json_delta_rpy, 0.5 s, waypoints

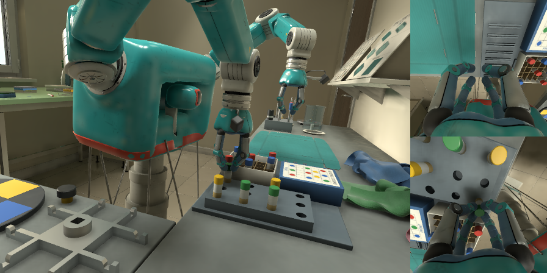R 332 -141 71, 0 0 -100, -92 38 0, 13, tips 0 -12 123, 14 0 123, 0 14 123, -12 0 123. L 395 193 177, -2 -1 -100, 81 -59 -1, 21, tips 0 17 123, 17 0 123, 0 -17 123, -17 0 123. Base. Camera 508 -655 250, -42 88 -22, 89 44 8

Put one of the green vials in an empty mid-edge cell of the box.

{"right": {"position": {"x": 0.0, "y": 0.0, "z": 50.0}, "grip": 0.00, "thumb": {"thumb_x": 0.0, "thumb_y": 14.1, "thumb_z": -7.7}, "index": {"index_x": -19.1, "index_y": 0.0, "index_z": -11.6}, "middle": {"middle_x": 0.0, "middle_y": -20.6, "middle_z": -11.8}, "ring": {"ring_x": 18.4, "ring_y": 0.0, "ring_z": -11.3}}, "left": {"position": {"x": 0.1, "y": 0.8, "z": 0.6}, "rotation": {"roll": 0.1, "pitch": -0.4, "yaw": 0.0}, "thumb": {"thumb_x": 0.0, "thumb_y": 0.2, "thumb_z": 0.2}, "index": {"index_x": 0.1, "index_y": 0.0, "index_z": 0.0}, "middle": {"middle_x": 0.0, "middle_y": -0.2, "middle_z": 0.0}, "ring": {"ring_x": 0.5, "ring_y": 0.0, "ring_z": 0.4}}, "base": {"forward": 0.4, "left": 0.0, "turn_left": 0.0}}
